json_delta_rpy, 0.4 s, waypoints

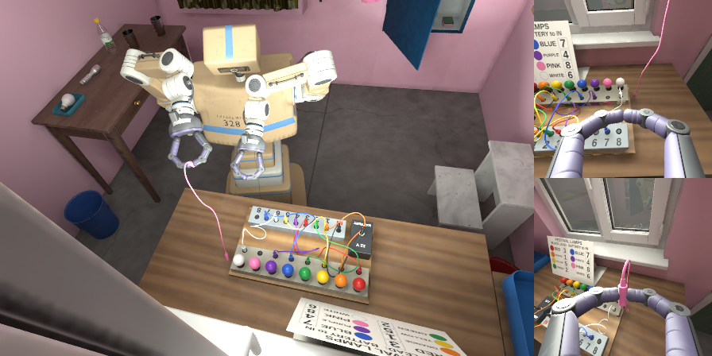R 558 -99 404, 86 14 -49, 8 -99 -14, 5, tips 0 -11 129, 0 10 129. L 486 21 236, 81 -22 -54, -26 -97 0, 0, tips 0 8 130, 0 -5 131. Base. Camera 1097 163 1048, -60 -7 -80, 1 99 -10

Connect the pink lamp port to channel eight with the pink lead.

{"right": {"position": {"x": -2.6, "y": 40.1, "z": 118.3}, "rotation": {"roll": -2.3, "pitch": -18.0, "yaw": 4.0}, "grip": 0.00, "thumb": {"thumb_x": 0.0, "thumb_y": 15.7, "thumb_z": -11.2}, "index": {"index_x": 0.0, "index_y": -24.4, "index_z": -18.8}}, "left": {"position": {"x": 0.5, "y": 0.0, "z": -0.1}, "thumb": {"thumb_x": 0.0, "thumb_y": -1.7, "thumb_z": -1.6}, "index": {"index_x": 0.0, "index_y": 3.0, "index_z": -2.0}}, "base": {"forward": 0.1, "left": -0.1, "turn_left": 0.0}}
